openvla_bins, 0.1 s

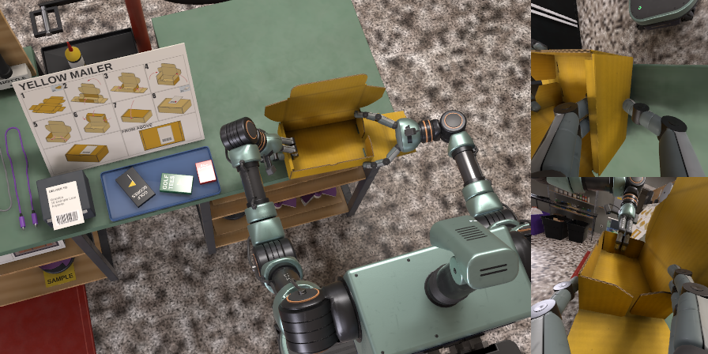R 264 -94 1838, -98 17 10, -17 -99 0, 120, tips 0 -60 145, 12 74 146, -12 79 146. L 53 -59 1842, 50 18 85, -84 34 42, 11, tips 0 13 142, 12 -15 145, -12 -15 145. Base. Camera 2583, 4 -34 -94

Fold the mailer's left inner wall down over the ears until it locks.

128 128 128 128 128 128 235 128 128 128 128 128 128 128 128 128 128 128 128 128 126 129 0 128 127 128 128 129 128 128 129 128 128 128 128
